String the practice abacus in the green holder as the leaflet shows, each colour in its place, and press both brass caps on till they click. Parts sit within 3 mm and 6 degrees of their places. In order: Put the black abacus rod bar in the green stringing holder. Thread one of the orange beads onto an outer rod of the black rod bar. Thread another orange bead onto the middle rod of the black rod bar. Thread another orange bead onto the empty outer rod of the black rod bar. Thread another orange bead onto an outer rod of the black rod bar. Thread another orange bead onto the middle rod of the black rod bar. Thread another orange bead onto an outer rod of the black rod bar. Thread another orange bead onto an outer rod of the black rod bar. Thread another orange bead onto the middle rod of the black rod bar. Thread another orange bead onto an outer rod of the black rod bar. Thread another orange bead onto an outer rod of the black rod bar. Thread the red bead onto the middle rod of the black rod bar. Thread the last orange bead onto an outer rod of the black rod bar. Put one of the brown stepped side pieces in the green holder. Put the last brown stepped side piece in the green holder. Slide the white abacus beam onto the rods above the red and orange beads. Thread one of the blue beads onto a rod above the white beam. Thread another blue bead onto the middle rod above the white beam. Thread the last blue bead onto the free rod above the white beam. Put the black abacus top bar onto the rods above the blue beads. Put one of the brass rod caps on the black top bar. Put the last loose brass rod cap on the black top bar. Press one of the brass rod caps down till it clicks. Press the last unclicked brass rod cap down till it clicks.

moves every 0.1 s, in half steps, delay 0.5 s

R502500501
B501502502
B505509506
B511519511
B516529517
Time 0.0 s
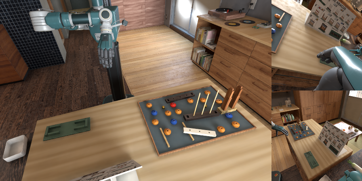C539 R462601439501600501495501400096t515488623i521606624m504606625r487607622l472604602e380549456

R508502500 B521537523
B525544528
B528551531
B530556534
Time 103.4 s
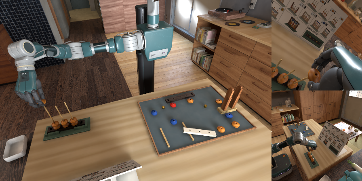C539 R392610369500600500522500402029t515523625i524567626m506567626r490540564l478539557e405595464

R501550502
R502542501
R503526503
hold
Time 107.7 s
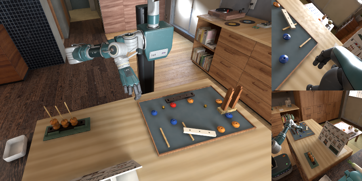C539 R495624392500600500547500411047t515516625i524577626m506578625r490540566l479539559e411594449

R609522526500474500500
R609524528500474500500
R609526526499472498500
R609526526499472498500
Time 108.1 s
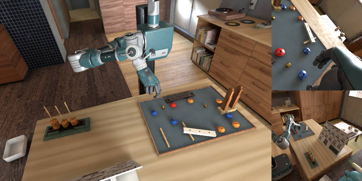C539 R517629397500600500563500423047t515516625i524577626m506578625r490540566l479539559e422597432

R606526525500472500500
R601528526500474500500
R591528523499476498500e571428470
R569526518498482499500e548416479
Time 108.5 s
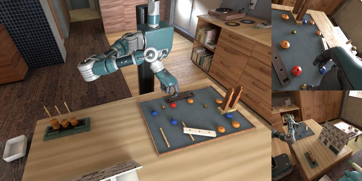C539 R539634402500600501577501436047t515516625i524577626m506578625r490540566l479539559e439601416

R544518509498488499500
R521516507
hold
R501498502
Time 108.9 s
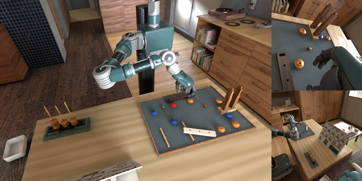C539 R561640407499600501588501453047t515516625i524577626m506578625r490540566l479539559e459606406

hold
R501502502
R501516502
R499532502
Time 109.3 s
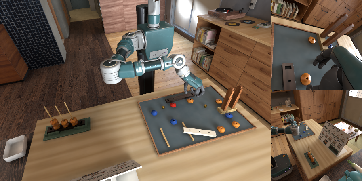C539 R572644409500600501593500462047t515516625i524577626m506578625r490540566l479539559e467596403

R499540504
R499542502498500501500
R499538502
R501534502
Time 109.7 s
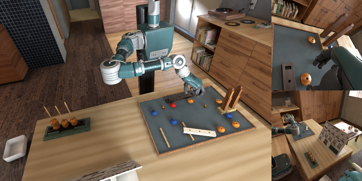C539 R572644409500600500593500462047t515516625i524577626m506578625r490540566l479539559e467596403

R501520502
hold
hold
hold
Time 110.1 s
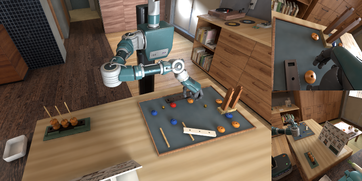C539 R571652409500600500593500462047t515516625i524577626m506578625r490540566l479539559e467601403

hold
hold
R501500502
hold
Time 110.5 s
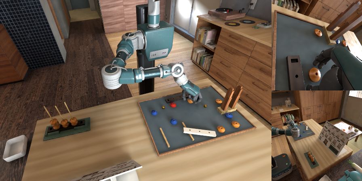C539 R571657409500600500593500462047t515516625i524577626m506578625r490540566l479539559e467604403

hold
Rt500507499i500494499m500495500
Rm500490500
Rt500506500i500495500m500495500
Rt500504500i500496500m500495500
Ri500496500
Rt500503500i500499500
Rt501513497i499494499m500493498r500500498l500501498
Rt502523493i499489497m500489496r500500497l501500497
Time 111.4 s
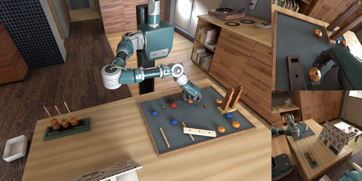C539 R571657409500600500593500462035t515522624i524572625m506571625r490540566l479539559e467604404

Rt501519494i499491497l501500497
Rt501515496i499490498m500492497r500500497l501500497
R499490502t501512497i499492498m500493498r500500497
R496474501t501510498i499493499m500495499l500500498
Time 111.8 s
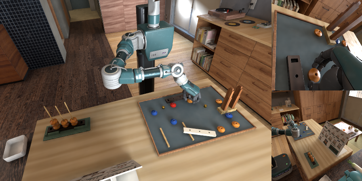C539 R571657409500600500593500462030t515524624i524569625m506569625r490540566l479539559e467604404

R476460496500504500500t501509498i499494499m500496499r500500497l500500498
R445452490500510500500t500507498i499496499m500497499l500500498e442464516
R417452485500514500500t500505499i499497499r500501497l500501498
R404452483500516500500t500503500m500498500
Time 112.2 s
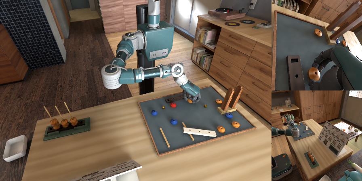C539 R571657409500600500593500462024t515528624i524568625m506566624r490540562l479539556e467604404

R400456482501518502500t500503500i499498500m500499500r499502499l500501500
R399456478501518502500r499501501
R399458478501518502500t501503499l500500501
R397460479500516500500i500499500r500500502l500500502
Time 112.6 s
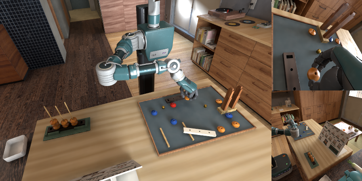C539 R563648407500600500591499458026t515527624i524568625m506566625r491540559l479539553e461599405

R395460479500516500500t500501500m501500500r500500502l500499502
R395462479500518500500r500499503l501499503
R397462479501518502500
R397464479501518502500m499500500r500500502
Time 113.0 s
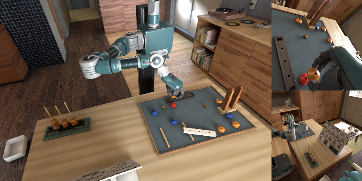C539 R542639403500600500585500447027t515526624i523568625m506567625r490542558l479541553e441594415

R394464477501518502500t500501500r500500502l500500501
R394464477500516500500l500500501
R395464479500516500500l500500501
R395466479501518502500r500500501
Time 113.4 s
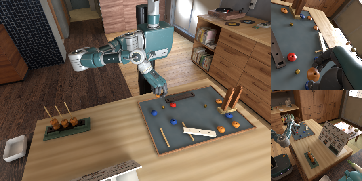C539 R520631398501600500577499437028t515525625i524568626m507567625r490541561l479540556e423593431

R393466480501518502500l500500501
R392468478501518502500i500500499
R392468478498518501500e483510552
R395470479498518501500e487512543
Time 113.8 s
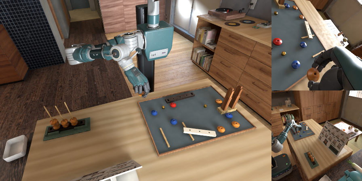C539 R498624393501600500569500428028t515525625i524568626m506567625r490541563l479539557e412593447

R393470480500516500500i500499501m500499500e491510534
R392470478501516502500t501503499i500498500m500498499e495506526
R392472478501518502500t501504499i500497500r500500499l501500499e498504521
R392472478501518502500e498502515
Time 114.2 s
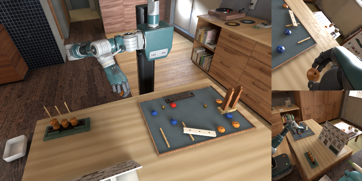C539 R475617388500600501559500419028t515525625i524569625m506567625r490541564l478539558e406594461

R392474478500518500500t500503500e498502509
R392476478498518501500e501502504
R390480478499518502500e501500496
R390484478501518502500m501499501e503498489
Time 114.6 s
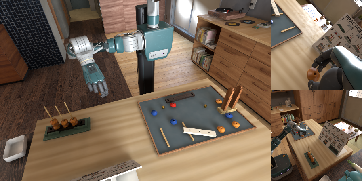C539 R453611383501600500549500413027t515525625i524568625m506567625r490541564l478539558e404596468

R393492480501516502500t500502500e503498487
R399500480499516502500t500502499i500499500r500500501
R417510484499514502500l500500501
R445520490500512500500
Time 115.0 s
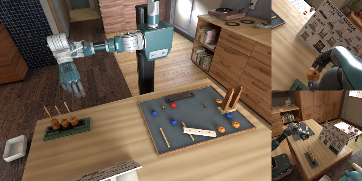C539 R430606378501600500538500407027t515525625i524568625m506566625r490541563l479539557e404596470

R474520495
Rt500502500
R501502502
R503498503499500502500
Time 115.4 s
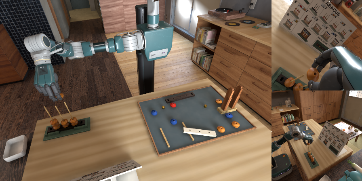C539 R408606373500600500526500404027t515525625i524568625m507566626r490541564l479539557e404596468

hold
hold
R500510500
R498522499r500500501
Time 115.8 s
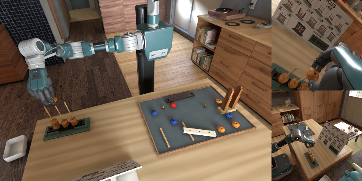C539 R403609372501600501523500403028t515525624i524568626m507566626r490541564l479539558e404596467

R498526501
R501522502
R502518501
R502518501
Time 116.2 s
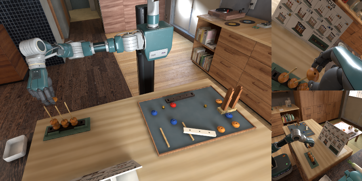C539 R403609372500600500523500403027t515525625i524568626m507566626r490541564l479539558e404596468

R502528501
R501538502
R501540502
R503534503
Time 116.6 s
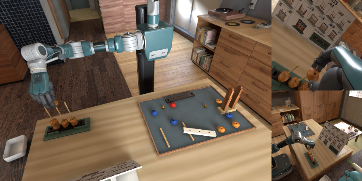C539 R402614372500600500523500403027t515525625i524568626m507566626r490541565l479539558e404596469

R503518503
hold
hold
Rt500501500
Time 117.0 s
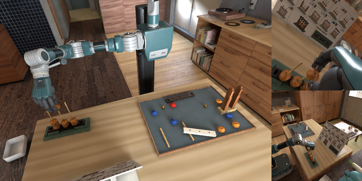C539 R402621371500600500523500403027t515525625i524568626m507566626r490541565l479539558e404596472

R501494502i500499500m500500499
R501480502t500499500i500501500m500501500
R502460501t500499500i500502500m500502500
R505436503t500498500i500503500m500502501
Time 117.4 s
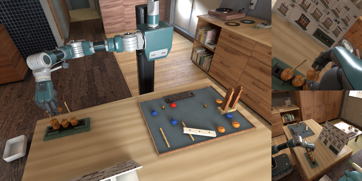C539 R402624372500600500523500403027t515525625i524568626m507566626r490541565l479539558e403596473

R513422503500498500500t500497500i500503500m500503500
R546432502500492500500t500492500i500507500m500509500l500500501
R583454500500488500500t500493500m500509499r500500501
R609476497500486500500
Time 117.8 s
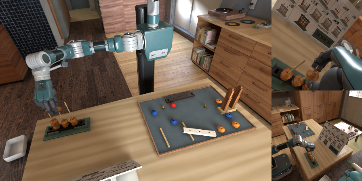C539 R402622371500600500523500403029t515524625i524569626m507567626r490541565l479539558e403596473

R615490497500484500500t500499500
R616500499502484499500
R614504500500484500500
R614508500500484500500
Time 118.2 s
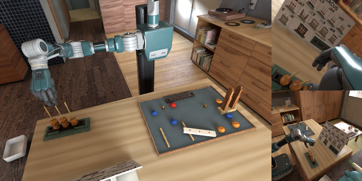C539 R408609371500600500526500404040t515519625i524574626m507573626r490541565l479539559e404595468

R616510499499484498500
R613510498499484498500
R613512498500484500500
R614514500500484500500
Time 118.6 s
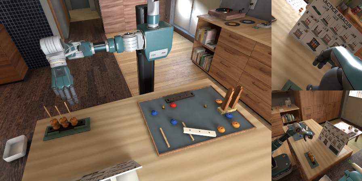C539 R431607371500600500536501407046t515516625i524577626m507578625r490541566l479539559e405594465

R614514500499484498500
R614514500499484498500
R614516500500484500500
R614516500500484500500
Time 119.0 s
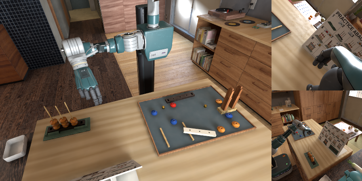C539 R457610370499600500548500412046t515516625i524577626m507578625r490541566l479539559e408593456

R614518500500484500500e537480446
R612518500499484498500
R612516500499484498500
R612520500500484500500
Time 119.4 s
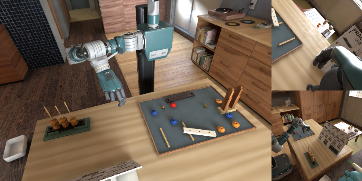C539 R478613369500600500557500418046t515516625i524577626m507578625r490541566l479539559e411593448

R612520498500486500500
R612520498500486500500e564496439
R612520498498484499500e569496442
R612520500498484499500e574496444
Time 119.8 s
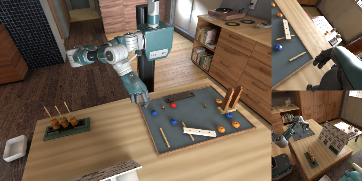C539 R501617369500600500566500425046t515516625i524577626m507578625r490541566l479539559e419590435

R612522500499484498500
R612522500500484500500
R612522498498484501500
R612524498498486501500
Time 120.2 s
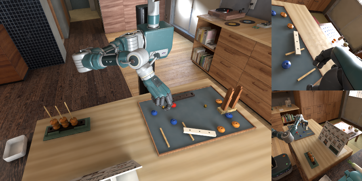C539 R524621368499600501574501432046t515516625i524577626m507578625r490541566l479539559e432590421

R610524501499486498500e589504467
R610524501499484498500
R610524499498484499500
R612526498498484499500
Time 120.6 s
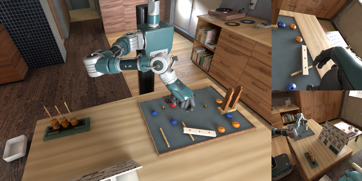C539 R547626368500600501581501441046t515516625i524577626m507578625r490541566l479539559e448589410

R610528499500486500500
R610528499500486500500
R608528499498484499500e606516502
R603530499498484499500e606518510
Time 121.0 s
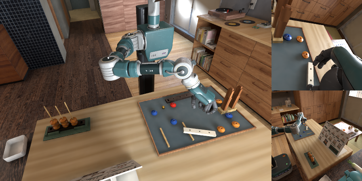C539 R570631367500600500587500451046t515516625i524577626m507578625r490541566l479539559e468591403

R595530499498486499500e602516516
R573530501498490499500
R546520500498494499500
R521510500
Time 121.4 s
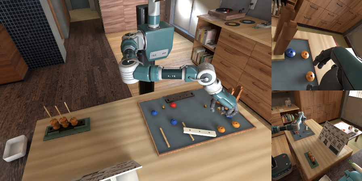C539 R593637366499600501592501461046t515516625i524577626m507578625r490541566l479539559e490594400

hold
hold
hold
hold
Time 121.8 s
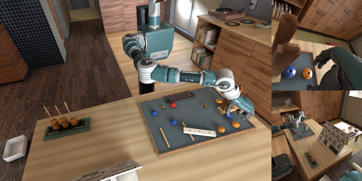C539 R610644366500600500595500469046t515516625i524577626m507578625r490541566l479539559e510597403

R502518499500494500500
R505534496500488500500
R507544494501488502500
R505540496500490500500
